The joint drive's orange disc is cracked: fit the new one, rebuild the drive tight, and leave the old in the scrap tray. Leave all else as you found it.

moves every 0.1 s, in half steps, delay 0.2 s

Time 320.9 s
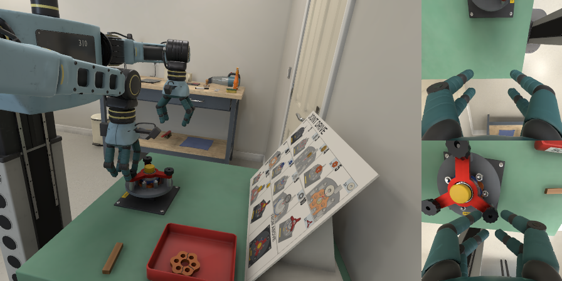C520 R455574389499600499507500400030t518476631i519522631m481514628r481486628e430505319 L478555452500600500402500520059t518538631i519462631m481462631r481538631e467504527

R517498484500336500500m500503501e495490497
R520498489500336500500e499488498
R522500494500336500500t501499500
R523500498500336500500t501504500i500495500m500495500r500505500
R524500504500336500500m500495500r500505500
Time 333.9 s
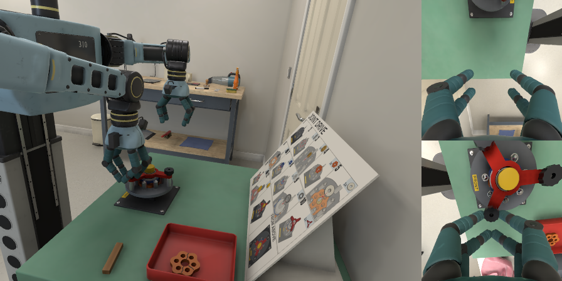C520 R458575385500600499593499463020t518482630i519518631m481506627r481493627e428502317 L478555452500600500402500520059t518538631i519462631m481462631r481538631e467505527

R489498524500664500500
R495498526501664498500
R501498525501664498500e517510515
R506498522501664498500e517504515
R513498520501664498500
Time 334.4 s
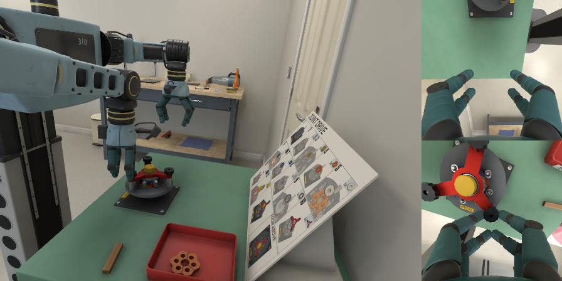C520 R455575390499600499508499400020t518481630i519517630m481506627r481493627e431505319 L478555452500600500402500520059t518538631i519462631m481462631r481538631e467504527

R518498517500664500500
R514498510500612500500t500505498i500492497m500498499r500502499
R502498499500518500500t500499500i500499500m500499500r500499500
R490498489501426498500t500498500i500502500m500502500r500498500
R484498481501368498500t500496500i500504500m500504500r500496500
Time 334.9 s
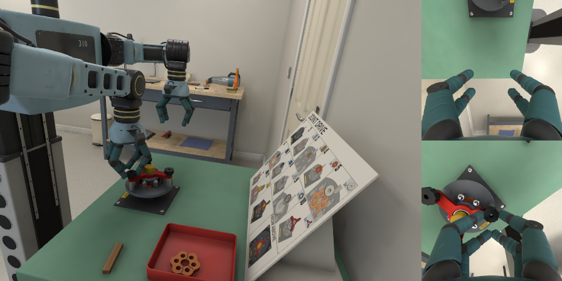C520 R457575394499600500417499445020t518481630i519518631m481506627r481493627e434506322 L478555452500600500402500520059t518538631i519462631m481462631r481538631e467504527

R485500477500344500500m500504500r500497500e486486484
R488500476500338500500i500502500e483486485
R494500476500336500500m500506501r500495501e484486483
R499500475500336500500m500509503r500492503e483486485
R505498474500336500500i500501500m500510503r500491503
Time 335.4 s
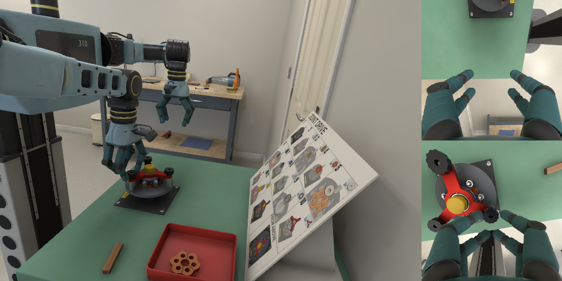C520 R455575391499600500474500404029t518477630i519522631m481510627r481489627e432505320 L478555452500600500402500520059t518538631i519462631m481462631r481538631e467504527

R511500476500336500500t501500501m500508503r500492503
R515498481500336500500m500506502r500494502
R520498487500336500500
R521498491500336500500
R524500496501338498500e505492505
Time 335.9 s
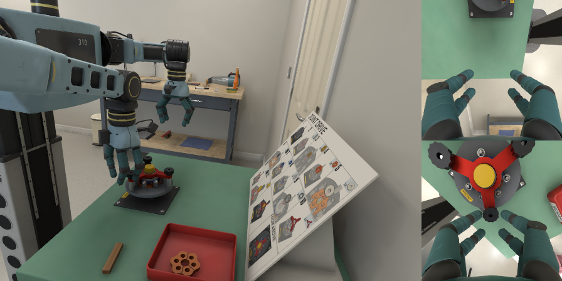C520 R456575386500600500575500434030t519477631i519523631m481520630r481480630e429503317 L478555452500600500402500520059t518538631i519462631m481462631r481538631e467504527

R522500502501336498500t500506500i500496500m500496500r500504500e510486509
R523500506501336498500e515488514
R515498506500390500500i500496500m500495500r500504500e511496511
R500500500500484500500t500502499i500498500m500499500r500501500e501502502
R487500494500576500500t500505498i500492498m500493498r500507498
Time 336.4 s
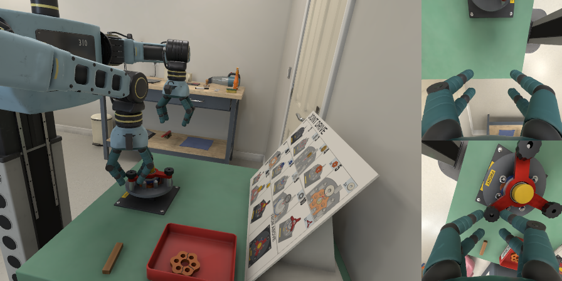C520 R461575386501600500592500538024t519481632i519521631m481520631r481480631e430501318 L478555452500600500402500520059t518538631i519462631m481462631r481538631e467504527

R477498492500632500500t500510496i500485495m500487495r500513495
R474498495500656500500t500511496i500482493m500485494r500515494
R473498501500662500500t500513496i500482493m500487495r500513495
R473498507500664500500i500482493e500502500
R476498512500664500500i500484494m500496499r500504499
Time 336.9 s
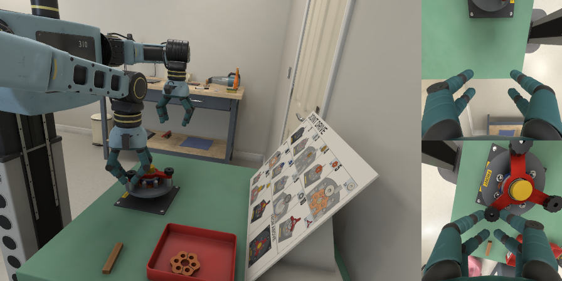C520 R460575385500600500600500506020t519482631i519519631m481508627r481491627e429502318 L478555452500600500402500520059t518538631i519462631m481462631r481538631e467505527

R481498518500664500500t500510497i500486496m500499500r500501500
R484500521500664500500t500508497i500490497m500502501r500498501
R490498522500664500500t500507498i500493498m500504502r500496502
R496500524500664500500t500506498i500495498m500505502r500495502e517512515
R502500523500664500500t500505499i500496499m500506502r500494502e518510517
